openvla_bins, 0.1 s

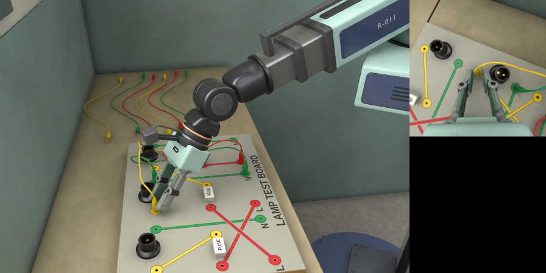R -89 126 748, -47 86 18, -53 -44 72, 20. Base. Camera 528, -2 -85 -53

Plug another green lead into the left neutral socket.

130 116 127 130 134 127 53 128 128 128
